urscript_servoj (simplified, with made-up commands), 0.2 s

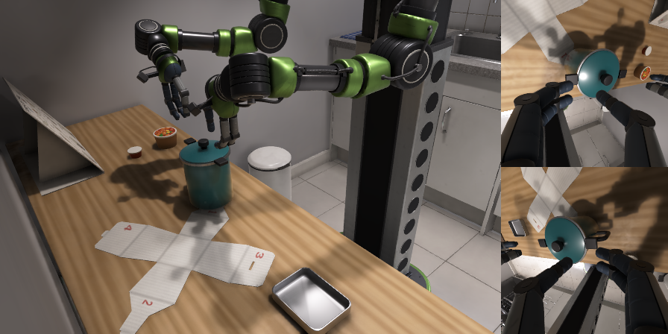R joints 22 10 91 67 -112 92, 502 -230 1049, 2 42 -91, -3 -91 -42, 34, tips 0 -26 145, 12 25 147, -12 25 147. L joints -14 10 92 63 -84 105, 510 -43 1050, -2 -42 -91, -3 -91 42, 33, tips 0 26 145, 12 -25 146, -12 -25 146. Torso joints 815. Base. Camera 908 677 1440, -48 -71 -51, -80 59 -7
right: servoj([0.3835, 0.1730, 1.5952, 1.1738, -1.9635, 1.6064])
right: rq_move(187)
right: set_thumb([0.000, -0.026, 0.145])
right: set_index([0.012, 0.025, 0.147])
right: set_middle([-0.012, 0.025, 0.147])
left: servoj([-0.2379, 0.1708, 1.5976, 1.1032, -1.4727, 1.8356])
left: rq_move(187)
left: set_thumb([0.000, 0.026, 0.145])
left: set_index([0.012, -0.025, 0.146])
left: set_middle([-0.012, -0.025, 0.146])
set_torso([0.815])
set_base([0.000, 0.000, 0.0000])

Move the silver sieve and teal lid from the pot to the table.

right: servoj([0.3752, 0.1775, 1.5574, 1.1619, -1.9557, 1.5736])
right: rq_move(186)
left: servoj([-0.2385, 0.1628, 1.5768, 1.1024, -1.4487, 1.8180])
left: set_index([0.012, -0.026, 0.146])
left: set_middle([-0.012, -0.026, 0.146])
